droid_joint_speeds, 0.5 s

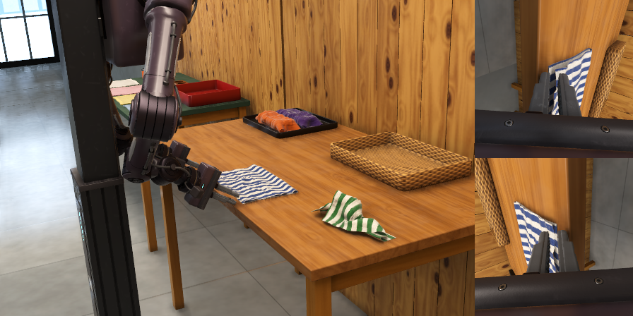R joints -23 31 -76 91 72 -8 -61, 217 -124 22, 85 0 -53, -53 0 -85, 10. L joints -24 31 -76 92 71 -7 -60, 216 127 22, 85 0 -53, 53 0 85, 10. Torso joints 879. Base. Camera -297 -1459 588, 35 88 -30, 92 -39 -6

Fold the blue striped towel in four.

[0.02, 0.17, 0.05, 0.47, -0.10, -0.38, -0.24, 0.81, 0.01, 0.18, 0.05, 0.48, -0.11, -0.39, -0.24, 0.82, 0.000, 0.000, 0.000, 0.000]
